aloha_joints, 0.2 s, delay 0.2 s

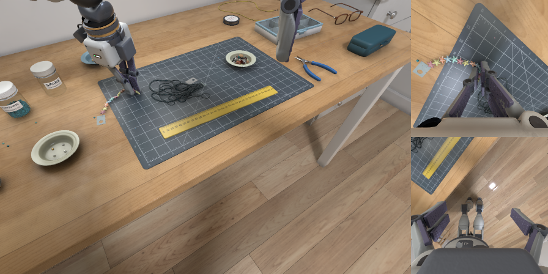R joints 150 25 90 92 123 103 -109, 381 -82 243, 0 0 -100, 0 -100 0, 120. L joints 145 35 37 76 123 59 102, 550 295 21, 14 -2 -99, 97 -19 14, 4. Torso joints 362. Camera 148 16 363, 63 14 -77, 21 -98 0
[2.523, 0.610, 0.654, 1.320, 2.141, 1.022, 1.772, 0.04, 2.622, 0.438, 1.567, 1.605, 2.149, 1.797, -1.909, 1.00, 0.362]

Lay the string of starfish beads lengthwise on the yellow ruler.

[2.589, 0.617, 0.668, 1.320, 2.162, 1.101, 1.752, 0.00, 2.622, 0.437, 1.567, 1.604, 2.149, 1.798, -1.909, 1.00, 0.362]
